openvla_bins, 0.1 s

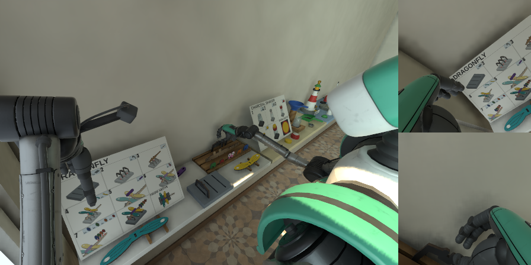R 132 33 1093, -33 57 75, -55 -76 34, 13, tips 15 33 124, 24 61 125, 6 61 125, -10 40 66, -21 39 59. L -240 102 381, -4 86 51, 63 42 -65, 96, tips 15 12 123, 21 -106 124, 4 -106 125, -13 -107 122, -28 -104 102. Base. Camera 1498, 4 -86 -51

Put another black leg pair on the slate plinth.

128 128 128 128 128 128 35 128 128 128 128 128 128 128 128 128 128 128 128 128 128 128 128 128 128 128 128 128 255 128 128 128 128 128 128 128 128 128 128 128 128 128 128 128 128 128 128
